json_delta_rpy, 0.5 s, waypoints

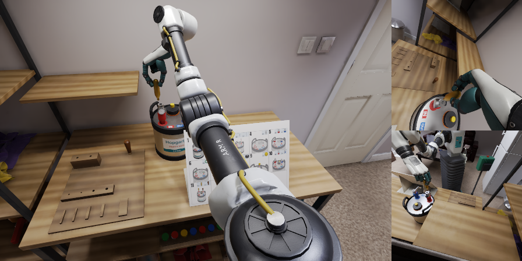R 545 -554 383, 0 0 -100, 92 38 0, 15, tips 15 32 124, 23 62 125, 6 63 125, -10 43 56, -22 42 51. Base. Head -56 38. Camera 53 -78 699, 42 -65 -63, -83 -56 2

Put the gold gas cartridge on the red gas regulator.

{"arm": {"position": {"x": -1.3, "y": -10.9, "z": -11.0}, "rotation": {"roll": -0.4, "pitch": 0.0, "yaw": -0.1}, "grip": 0.01, "thumb": {"thumb_x": -1.0, "thumb_y": 4.0, "thumb_z": -1.0}, "index": {"index_x": 0.0, "index_y": -2.0, "index_z": 0.0}, "middle": {"middle_x": 0.0, "middle_y": -3.0, "middle_z": -1.0}, "ring": {"ring_x": 0.0, "ring_y": -1.0, "ring_z": 1.0}, "little": {"little_x": 1.0, "little_y": -1.0, "little_z": 1.0}}, "base": {"forward": 0.1, "left": 0.0, "turn_left": 0.0}}
